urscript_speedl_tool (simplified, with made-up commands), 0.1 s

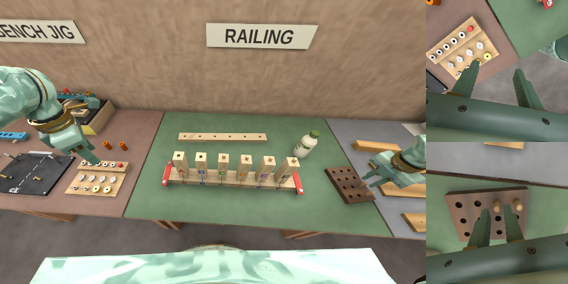R 597 530 232, 0 100 0, 27 0 -96, 21. L -359 363 245, -1 100 -1, 64 -1 -76, 53. Base. Head -1 52. Camera 1418, 0 78 62, 100 0 0

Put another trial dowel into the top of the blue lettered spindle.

right: speedl(in_tool([0.001, -0.003, 0.058, 0.00, 0.00, 0.00]), a=5)
right: rq_move(207)
left: speedl(in_tool([0.000, 0.000, 0.000, 0.00, 0.00, 0.00]), a=5)
left: rq_move(132)
set_base([0.000, 0.000, 0.00])
set_head([0.00, 0.00])
